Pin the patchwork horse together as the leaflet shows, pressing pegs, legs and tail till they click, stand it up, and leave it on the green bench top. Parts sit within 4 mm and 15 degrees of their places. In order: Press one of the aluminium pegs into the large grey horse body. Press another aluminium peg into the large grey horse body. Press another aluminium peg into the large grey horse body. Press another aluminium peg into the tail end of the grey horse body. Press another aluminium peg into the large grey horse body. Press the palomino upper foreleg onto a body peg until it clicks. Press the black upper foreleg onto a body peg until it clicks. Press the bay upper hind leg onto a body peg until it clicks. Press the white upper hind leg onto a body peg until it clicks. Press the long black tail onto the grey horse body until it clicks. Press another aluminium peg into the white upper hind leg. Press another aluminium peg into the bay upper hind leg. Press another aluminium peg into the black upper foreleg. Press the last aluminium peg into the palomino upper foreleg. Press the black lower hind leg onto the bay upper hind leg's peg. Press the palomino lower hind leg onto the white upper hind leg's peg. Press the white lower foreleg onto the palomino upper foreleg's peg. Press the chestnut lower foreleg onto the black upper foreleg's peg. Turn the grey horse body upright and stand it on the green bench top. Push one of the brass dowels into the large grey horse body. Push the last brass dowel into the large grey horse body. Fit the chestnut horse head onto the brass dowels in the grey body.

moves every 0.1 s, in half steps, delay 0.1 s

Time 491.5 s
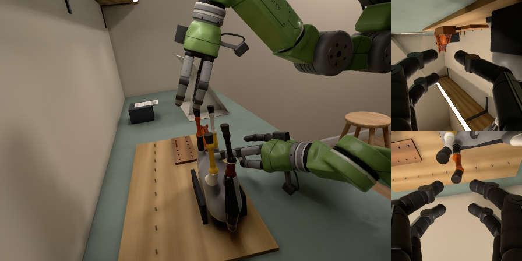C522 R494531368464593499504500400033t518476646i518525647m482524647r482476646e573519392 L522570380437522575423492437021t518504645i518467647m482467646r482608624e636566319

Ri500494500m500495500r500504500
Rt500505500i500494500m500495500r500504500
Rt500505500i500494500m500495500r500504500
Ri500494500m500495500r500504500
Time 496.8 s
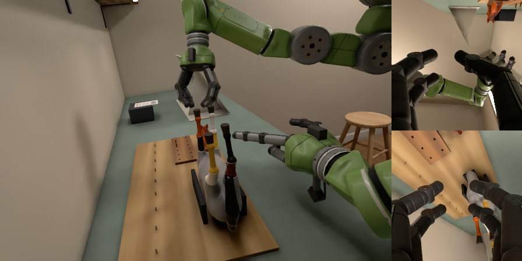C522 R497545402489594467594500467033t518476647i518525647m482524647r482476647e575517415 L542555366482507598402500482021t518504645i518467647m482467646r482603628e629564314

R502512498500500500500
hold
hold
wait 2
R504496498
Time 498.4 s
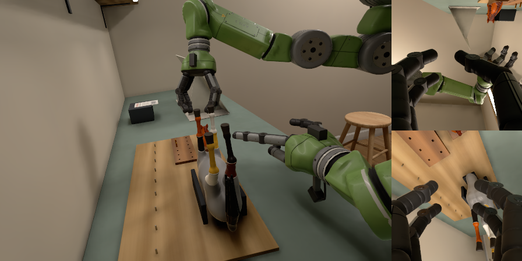C522 R497547402489594467594500467059t518462650i518537650m482537650r482463650e575518415 L542555366482507598402500482021t518504645i518467647m482467646r482603628e629564314

Rt500479495i500522495
Rm500510497r500490497
hold
hold
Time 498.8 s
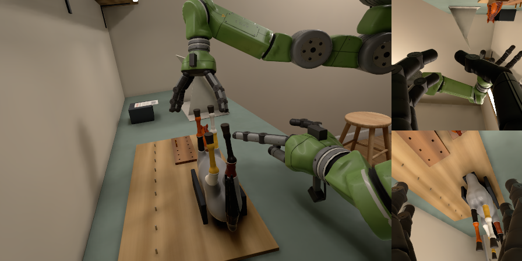C522 R497547402489594467594500467126t518427647i518573647m482573647r482427647e575518415 L542555366482507598402500482021t518504645i518467647m482467646r482604628e629564314

hold
Lt500506501i500505500m500505500r500489508
Lt500529502i500499500m500499500r500432519
Lt500534501i500493500m500493500r500438517
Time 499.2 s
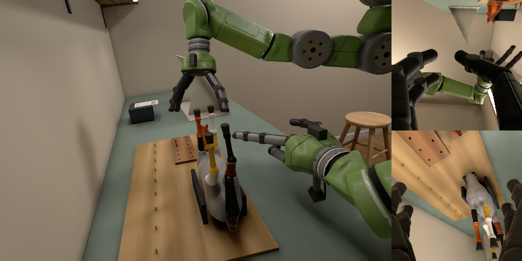C522 R497547402489594467594500467126t518426646i518574646m482574647r482426647e575518415 L542555366482507598402500482022t518505645i518468647m482468647r482602630e629564314

Lt500533500i500486500m500486500r500456507
Lt500524499i500482500m500482500r500496497
Lt500520500i500481500m500481500r500513499
Lm500486500r500512499
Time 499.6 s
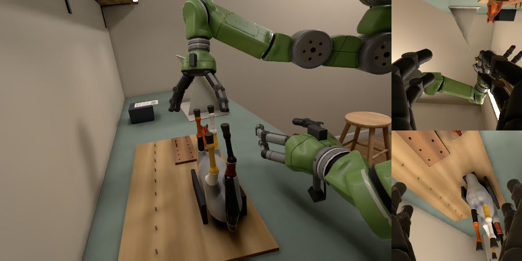C522 R497547402489594467594500467126t518426646i518574646m482574647r482426647e575518415 L542555366482507598402500482070t518543647i518457647m482457647r482545647e629564314

hold
hold
hold
hold
hold
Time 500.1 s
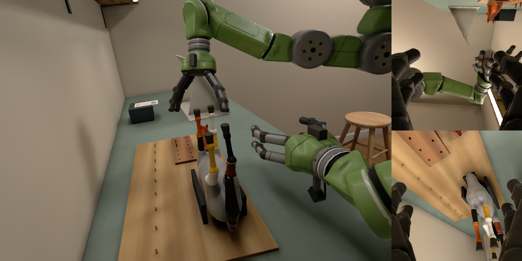C522 R497547402489594467594500467126t518426646i518574646m482574647r482426647e575518415 L542555366482507598402500482096t518556647i518444647m482444647r482556647e629564314

hold
L499496488498498500500
L494494471496494498500
L488490453492486495500
L483488438488482495500
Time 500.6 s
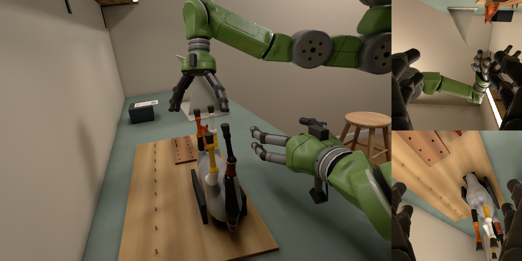C522 R497547402489594467594500467126t518426646i518574646m482574647r482426647e575518415 L541555363480509598402500480096t518556647i518444647m482444647r482556646e628564313

L478486424484478495500
L473484414483474493500
L471482409483474493500
L471482409483474493500
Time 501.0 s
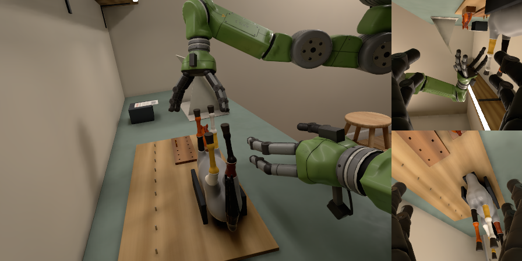C522 R497547402489594467594500467126t518426646i518574646m482574647r482426647e575518415 L535553347465520592407502464096t518556647i518444647m482444647r482556646e628564310

L471486413485476493500
L466492419485480493500
L455508440486496495500
L444526467492514497500
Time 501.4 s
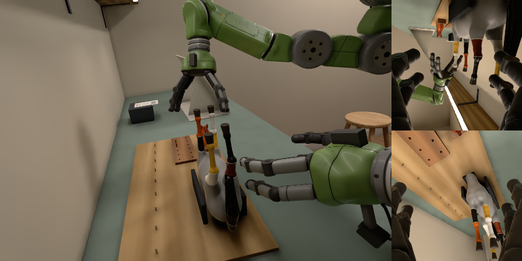C522 R497547402489594467594500467126t518426646i518574646m482574647r482426647e575518415 L528550328452533581414501449096t518556647i518444647m482444647r482556646e623561304

L440538495500524500500
L445544516506528502500
L455542535512528505500
L464540547517526507500
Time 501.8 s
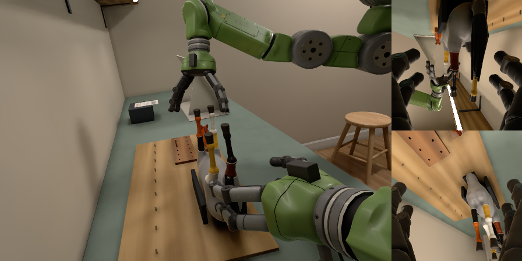C522 R497547402489594468594500467126t518426646i518574646m482574647r482426647e576518415 L515558325465534587407501463096t518556647i518444647m482444647r482556646e607553299

L472536548517522507500
L477530540516518505500
L482522531510514503500
L488516521508510503500
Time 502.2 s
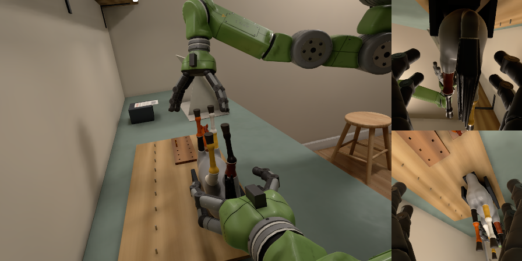C522 R497547402489594467594500467126t518426646i518574646m482574647r482426647e576518415 L509565335481521596402501480096t518556647i518444647m482444647r482556646e594542298

L495510514504506502500
L499504508
L504500502500500500500
L504498500
